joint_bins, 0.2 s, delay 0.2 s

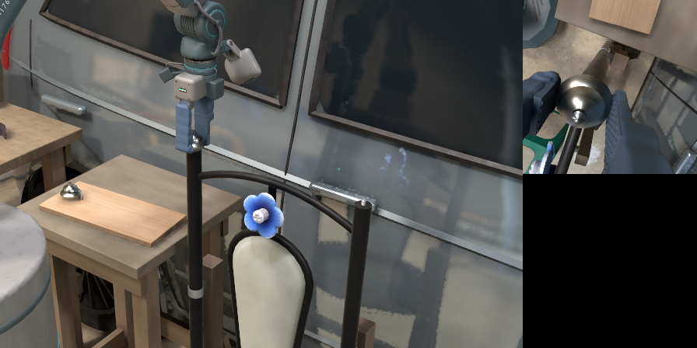R joints 30 38 98 0 44 80, 525 -284 993, 0 1 -100, 94 -35 -1, 46. Torso joints 261. Base. Camera -802 -616 1623, 88 14 -46, 17 -99 3

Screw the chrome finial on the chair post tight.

131 127 130 127 128 212 101 128 128 128 128
